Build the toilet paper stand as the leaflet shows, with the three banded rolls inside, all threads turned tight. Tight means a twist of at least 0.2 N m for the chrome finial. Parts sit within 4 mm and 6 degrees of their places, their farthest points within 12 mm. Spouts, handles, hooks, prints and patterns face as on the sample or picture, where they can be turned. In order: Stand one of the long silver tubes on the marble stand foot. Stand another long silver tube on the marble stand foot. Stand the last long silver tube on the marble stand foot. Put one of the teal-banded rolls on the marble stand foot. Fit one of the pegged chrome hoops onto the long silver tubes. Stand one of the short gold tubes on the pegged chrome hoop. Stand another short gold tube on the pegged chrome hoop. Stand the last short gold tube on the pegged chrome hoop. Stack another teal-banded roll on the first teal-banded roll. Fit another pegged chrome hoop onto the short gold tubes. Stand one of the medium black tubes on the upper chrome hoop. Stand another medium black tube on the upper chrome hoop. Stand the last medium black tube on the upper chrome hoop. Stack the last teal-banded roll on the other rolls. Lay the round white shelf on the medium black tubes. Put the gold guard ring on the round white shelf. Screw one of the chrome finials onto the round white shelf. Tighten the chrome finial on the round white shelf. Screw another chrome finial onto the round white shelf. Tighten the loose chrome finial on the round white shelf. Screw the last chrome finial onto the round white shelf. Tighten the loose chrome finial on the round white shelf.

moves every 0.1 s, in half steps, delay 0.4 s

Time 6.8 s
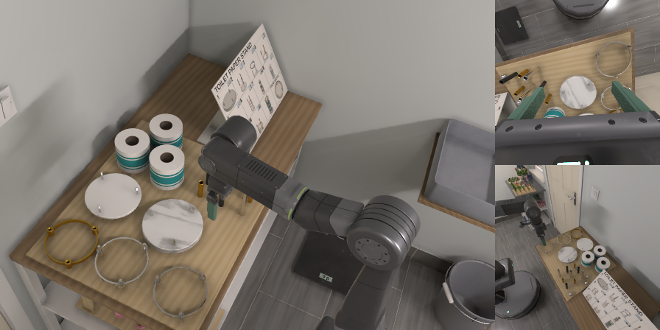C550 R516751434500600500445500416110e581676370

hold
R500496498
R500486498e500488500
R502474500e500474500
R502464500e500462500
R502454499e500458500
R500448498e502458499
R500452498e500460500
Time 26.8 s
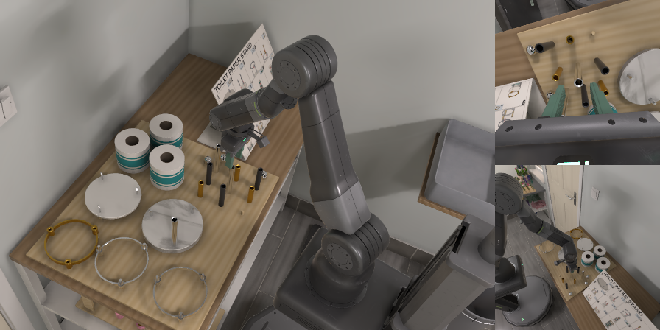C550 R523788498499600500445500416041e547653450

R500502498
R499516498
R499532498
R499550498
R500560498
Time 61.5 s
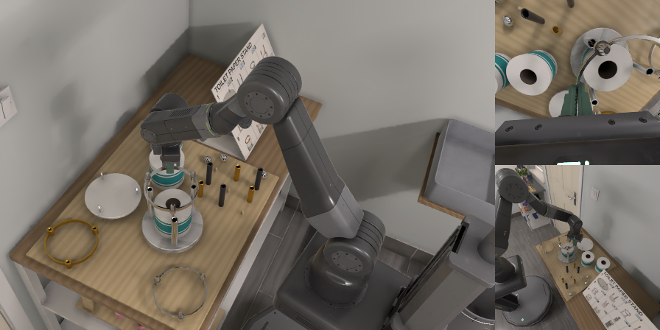C550 R477779478499600500514500401002e530657434

hold
hold
R500498498
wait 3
R500512498498498500500
R499524498
R498526500
R500522500500498502500
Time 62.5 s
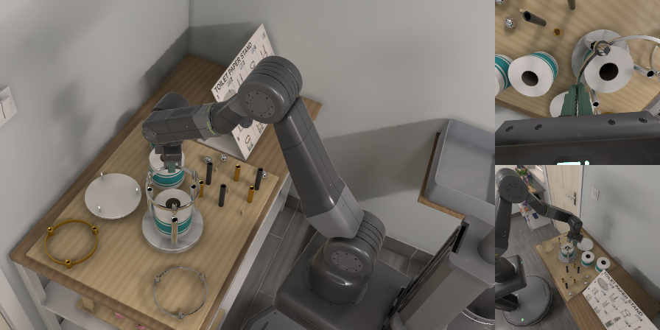C550 R478779479500600500514500401002e530657435

R502518499
R502516499
R500516498
R500518498
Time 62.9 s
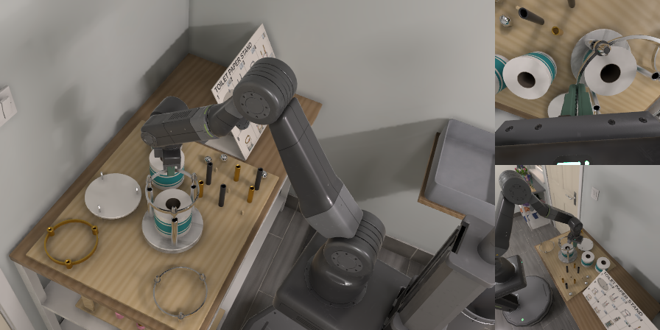C550 R478783479500600500515500401002e528659436

R502522500
R502524500
hold
R502506499
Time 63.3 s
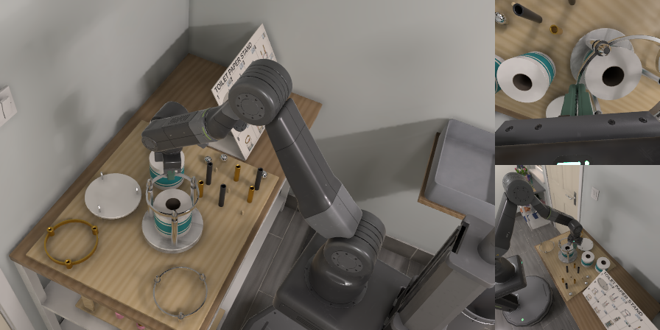C550 R478787479500600499516499401002e526661437

hold
hold
R502502499
R502500499500500500510
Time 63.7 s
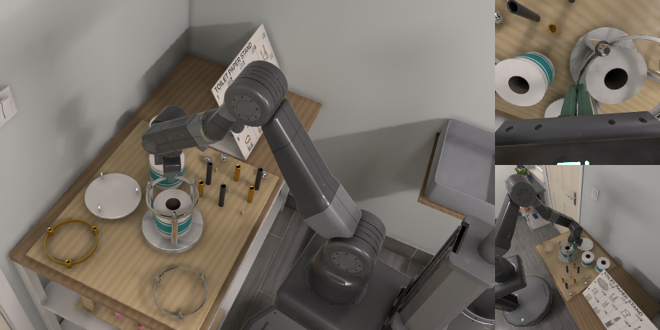C550 R478791479499600499516499401003e524663438

R502498499
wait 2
R502496499
R502482499
R502466500500500500540
R500448500500500500540
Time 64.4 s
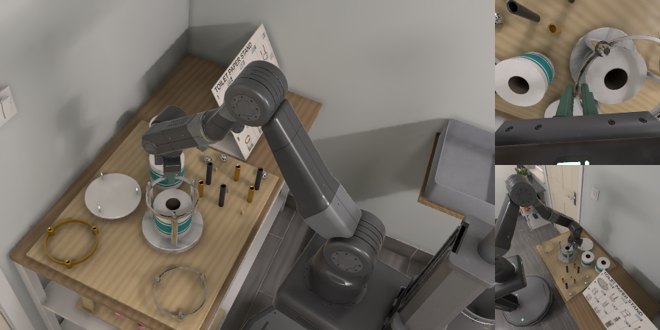C550 R478791479499600499516499401012e524663438

R501442496500502500540
R499456487500512500540
R494478480500520500538
R491494471500528500500
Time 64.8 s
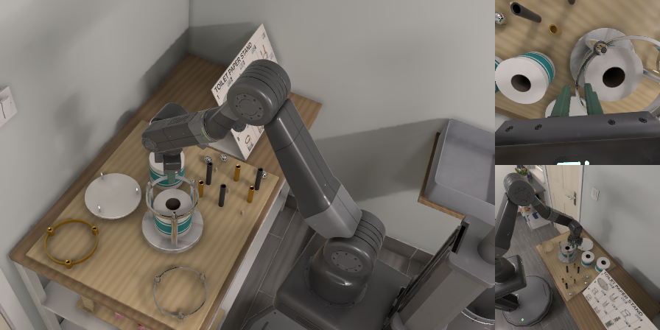C550 R478787479499600499516499401033e526661437

R490500467500534500500
R490500465500536500500
R490498465500536500500
R491498467500534500500
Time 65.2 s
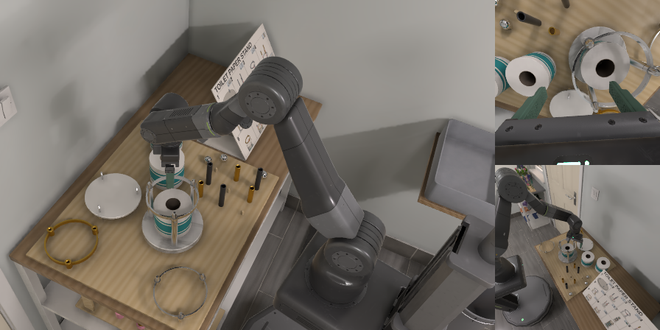C550 R477778476499600499508499400110e530656433

R492500471500528500500
R495500478500522500500
R497500485500514500500
R499510494500506500500
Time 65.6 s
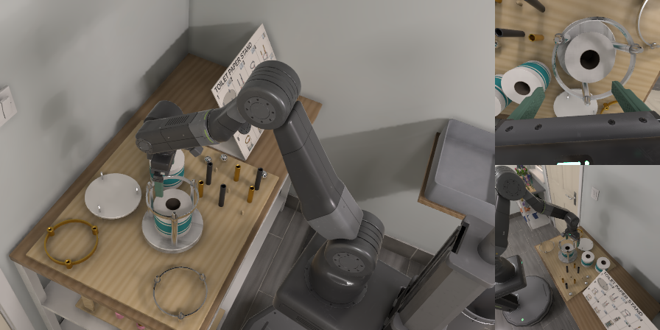C550 R474778469500600500481500402110e529656429

R500520498500502500500
R500528500
R502532500
R502528500
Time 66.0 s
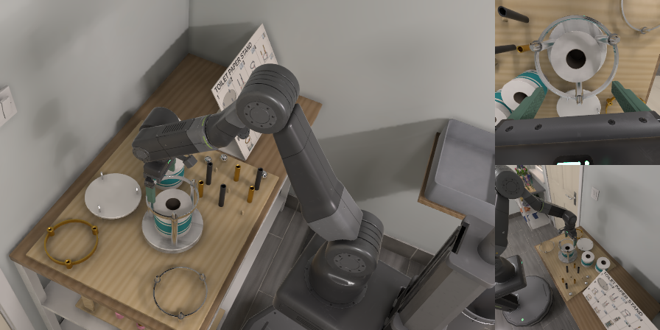C550 R473778464500600500465500406110e529655427

R502520500
R504516499
R502522499
hold
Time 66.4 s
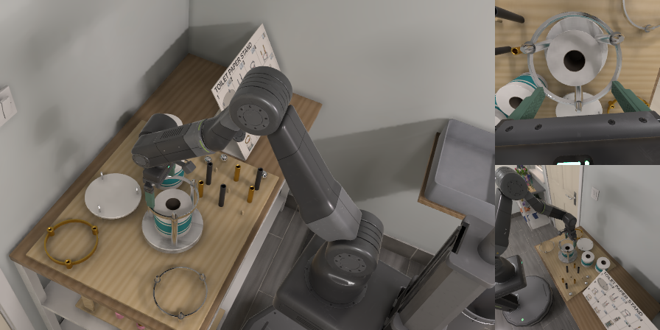C550 R473784464500600500464500407110e525658428

R502524499
hold
hold
R502506499
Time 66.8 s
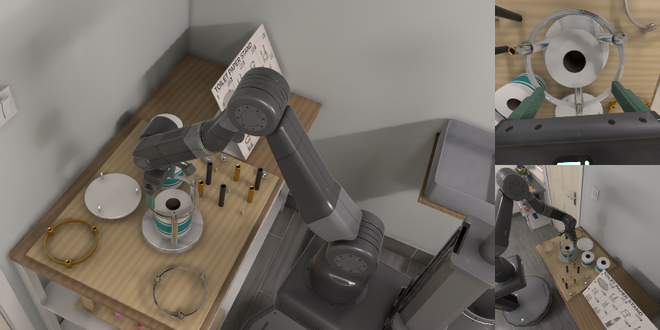C550 R472786464499600500464500407110e524659428

R504488499499498498480
R511458507500494500500
R521432517500488500466
R534440531500478500500
R543464543500470500460
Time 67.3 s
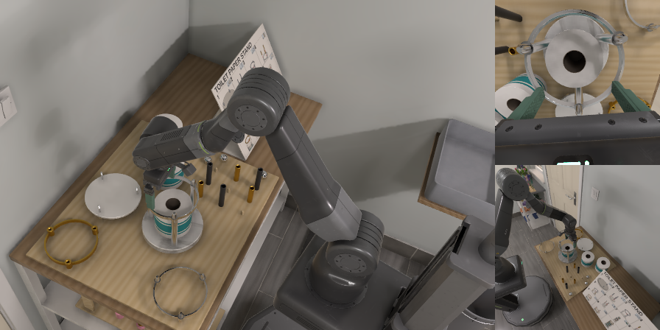C550 R473786464499600500464500407110e525659428

R550482549500466500479
R552492550500464500488
R552498550502464500500
R551506551502464499490
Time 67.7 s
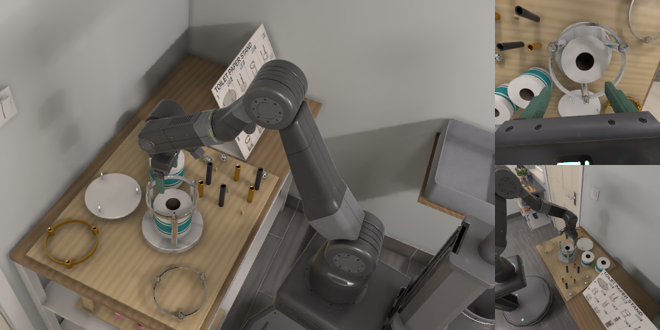C550 R478774469500600500476500403076e532654428

R552520550500464498500
R550538549500464500494
R541562543502470500500
R533582533502476500500
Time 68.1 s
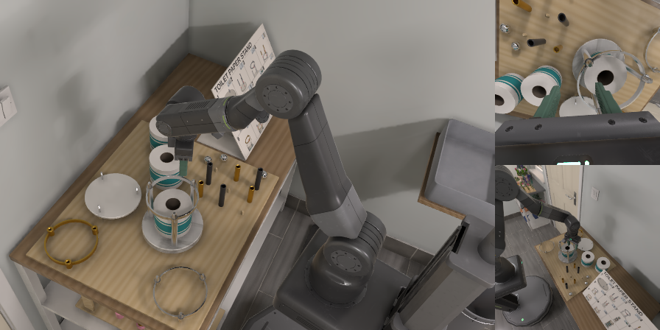C550 R487773479499600500500500400057e538651433

R521592517500486500500
R511588507500494500500
R504568501
R502544499
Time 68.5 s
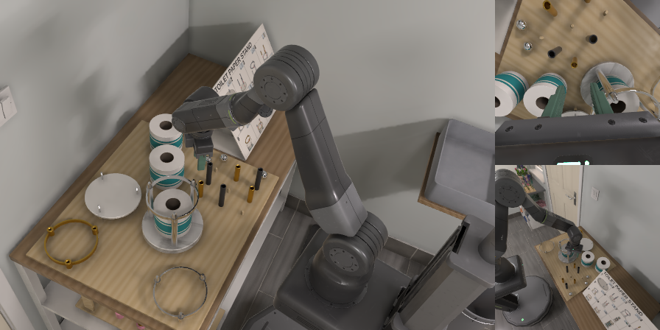C550 R498784491500600500527500404041e538655442

R500520498
R500504498
hold
hold
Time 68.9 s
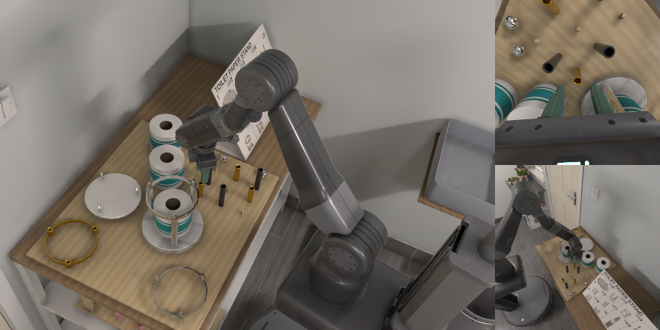C550 R500801493500600500532500405041e530664450

R500516498
R499534498
R499550498
R500558498
R500550500
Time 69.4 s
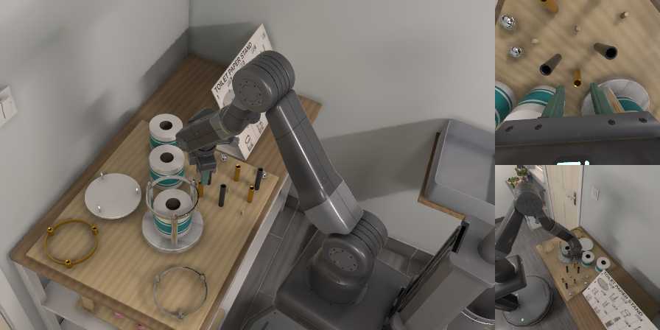C550 R500803492500600500532500405041e529666451

R500534500
R502516499
hold
hold
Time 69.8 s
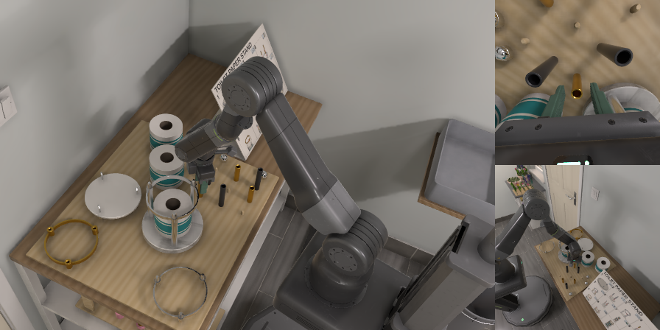C550 R500815492500600500532500405041e524673454

R500498498500500500460
hold
hold
hold
hold
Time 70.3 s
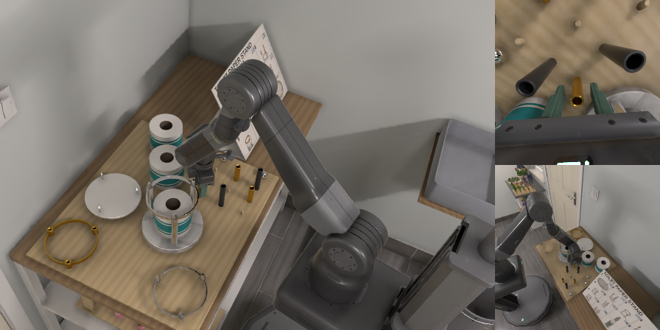C550 R500818492500600500532500405041e521677456

hold
hold
hold
R502482499
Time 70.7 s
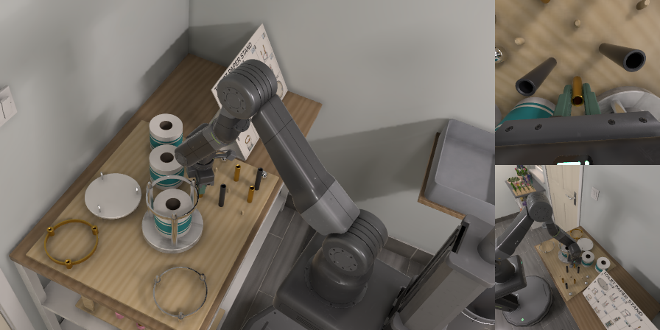C550 R500818492500600500532500405017e521677456

R502464499
R502442499
R500426498
R500408500
R500398498
R501394496
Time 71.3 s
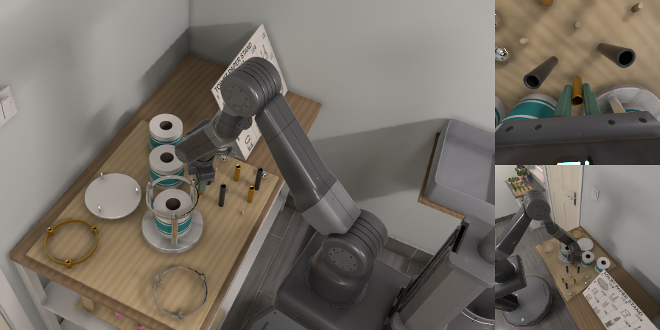C550 R500814492500600500532500405017e523674455

R498396489
R493400476
R489404462
R481418442
